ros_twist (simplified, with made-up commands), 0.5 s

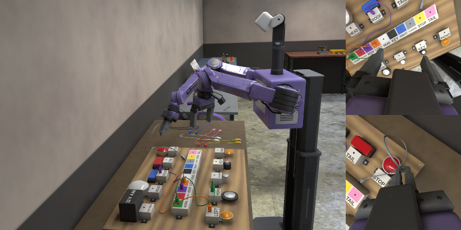R 656 -73 125, 46 34 -82, 59 -80 0, 12. L 465 268 285, 13 -16 -98, -75 -66 1, 94. Base. Camera 572 1673 749, 1 -96 -29, -100 0 -4

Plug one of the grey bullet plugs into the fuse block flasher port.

right_twist: {linear: {x: -0.001, y: -0.004, z: -0.001}, angular: {x: 0.00, y: 0.00, z: 0.00}}
right_gripper: {position: 0.000}
left_twist: {linear: {x: 0.001, y: -0.003, z: -0.001}, angular: {x: 0.00, y: 0.00, z: 0.00}}
left_gripper: {position: 0.094}
cmd_vel: {linear: {x: 0.000, y: 0.000}, angular: {z: -0.314}}
